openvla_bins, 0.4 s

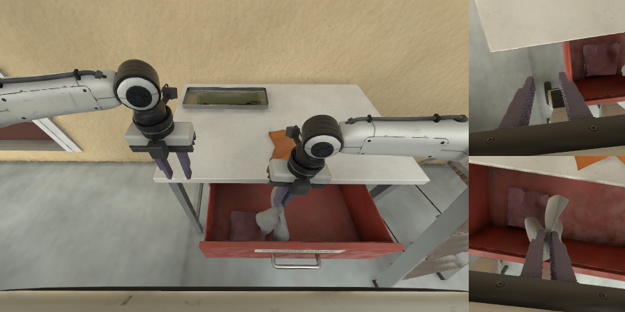R 133 131 518, -8 64 76, 100 6 6, 10. L -151 48 490, 0 62 78, 100 0 -1, 41. Base. Head 0 52. Camera 1328, 0 -62 -79

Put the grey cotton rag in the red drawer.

128 137 140 128 127 129 12 128 128 128 128 128 128 81 128 128 128 128 128
